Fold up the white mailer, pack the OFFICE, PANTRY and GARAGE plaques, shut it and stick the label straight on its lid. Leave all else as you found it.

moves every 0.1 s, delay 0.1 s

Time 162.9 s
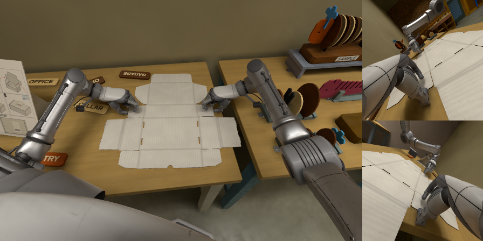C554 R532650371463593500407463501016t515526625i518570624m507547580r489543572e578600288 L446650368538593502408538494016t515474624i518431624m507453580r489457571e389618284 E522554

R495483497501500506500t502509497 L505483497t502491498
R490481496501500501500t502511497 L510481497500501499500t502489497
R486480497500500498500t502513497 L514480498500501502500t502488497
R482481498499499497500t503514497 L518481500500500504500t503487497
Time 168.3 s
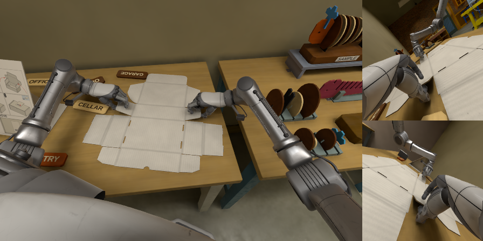C554 R515650364455589506412454512010t517532622i518570624m507547580r489543572e584611277 L437648372545589497411545506010t517468622i518431624m507453580r489457571e389613292 E522554

Rt500501500i500498500 L500499499500500499500t500499500i500502500
R500498500501500504500t501504500i500495500 L501500500500500495500t501496500i500505500
R499498501502500509500i500495500 L502502500499500491500i500505500
R499498500501500510500t501504500i501495500 L502500500499500491500t501496500i501505500
R499497499501500508500t501504500i501495500 L501497500500500492500t501496500i501505500
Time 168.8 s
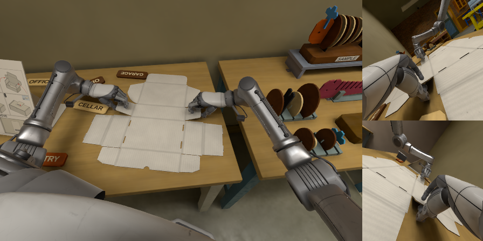C554 R515649365449586507415449512005t517535622i518566624m507547580r489543572e583611277 L437649372551586496414552506005t517465622i518435624m507453580r489457571e390614293 E522554

R499495499501500507500t501504500i501495500 L501495499500500493500t501496500i501505500
R499494499501500507500t501504501i500495500 L502495498500500493500t501496500i500505500
R498494499501500506500t501504500i500495499 L503494498499500494500t501496500i500505499
R497495499501500504500t501505500i500495499 L504494498t500499500i500504499
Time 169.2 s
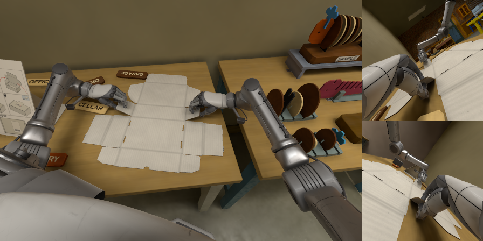C554 R514647365440580508421439511000t518540622i520560624m507547580r489543572e581612277 L438648372561579496421561506000t518460622i520440624m507453580r489457571e392615294 E522554

R494493499500500498500t500503499i500497499 L507492498500500503500t500495498i501505497m500500499r500500499
R491491499499500490500t501509496i502493496m500500498r500500497e505492507 L510491498501500510500t501489495i502509494m500500496r500500497
R488490499498500484500t502515494i503488493m500500496 L512490497502500515500t502484493i503512492
R486491500497500482500t502517493i502488493r500500497 L515491497502500518500t502484494i502510495r500500497
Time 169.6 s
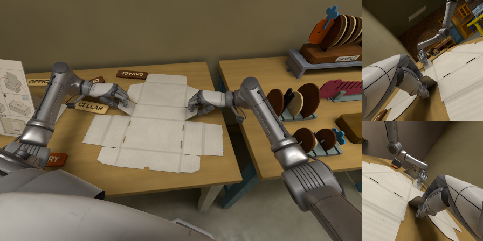C554 R512645365443582508419442511000t518540623i520556623m507547580r489543571e582611277 L440645372558582496418558505000t518460622i520445622m507452579r489457570e391614293 E522554

R484492500497500482500t502517493i499490494m500500497r500500497 L517493497501500519500t502485495i502508496m500500497r500500497
R483494500498500483500t502517493i497492494m500500497r500500497 L517494497501500517500t502484494r500500497
R488496500499500490500t503518493r500500497 L512496498501500510500t502483494r500499497
R494497499500500497500t503519493i498493495m500500497r500501497 L507498498t502482493i499506496m500500497r500499497
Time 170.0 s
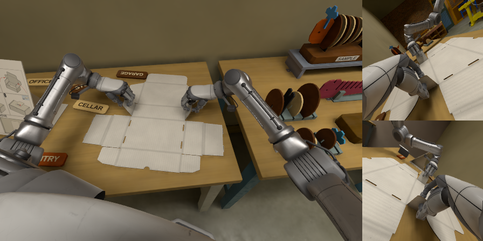C554 R507643366466594504407466513000t518538622i523552622m507550578r489543567e582605283 L445643372533594497406534507000t518462622i523448621m507450578r489457566e388611294 E522554

Rr500501497 Lt503482493m500500497r500499497
Ri499494496r500501497 Lt503481493i500505497m500500497r500499497
Rm500500497r500501497 Lt503481492m500500497
Ri501495497m500500497r500501498 Lt503481492m500500497r500499498
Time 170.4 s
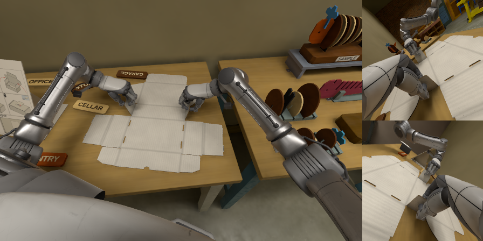C554 R506643366470595504406470513000t518538623i520552621m507551577r489545563e582604284 L446642372530595498405530507000t517463623i521448621m507449576r489455562e388611294 E522554

Rm500500497r500501499 Lt503481492r500499499
Rm500500497r500501499 Lm500501498
Rt504519492 Lr500499500
Rm500499498 Lt503481491m500501499
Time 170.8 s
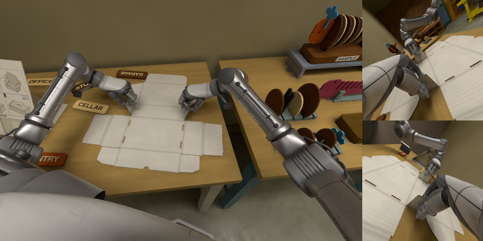C554 R506643366470595504406470513000t518539623i520553622m506553574r489546560e581604284 L446642372530595498405531507000t518461623i521446623m507448572r489454560e388611294 E522554

R500499498t504519492i501493496 Li500508495m500501499
R504499495 L506499495m500501499
R509499490500501500500t504519491m500498499 L512499492500501500500m500501499
R517499484500502500500 L520499489500502500500
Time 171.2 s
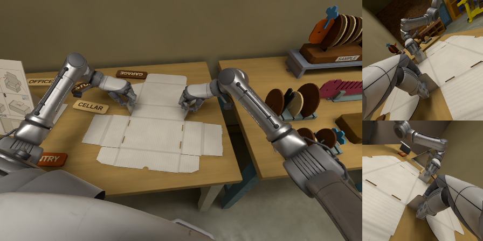C554 R507643365470595504406469513000t518540623i520554622m507553572r489546560e582605283 L447642371531595498405531507000t518461622i520445623m507449571r489453560e388611293 E522554

R523499479500504501500m500498499 L526499487500504500500t504482492m500501498
R526499477500506501500 L531499488500506499500
R527499477500507501500 L533499492500508499500
R527499478500508501500m500499498 L533500496500509499500m500501498
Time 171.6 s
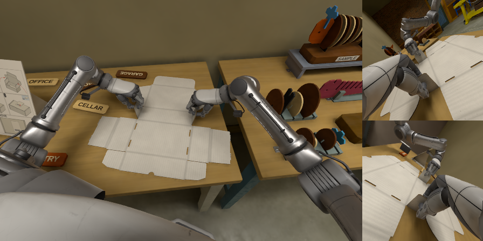C554 R515643358470595506407470519000t518540623i520555623m507551571r489546560e592610274 L457642367530595496405530512000t518460622i520445623m507450569r489453560e390613294 E522554

R527500478499509501500 L533500498500510500500
R526500477499510501500 L533499498500510500500
R526500477500510500500i502491495m500499498 L533499498500510499500
R522499480500508500500 L528499498500509499500
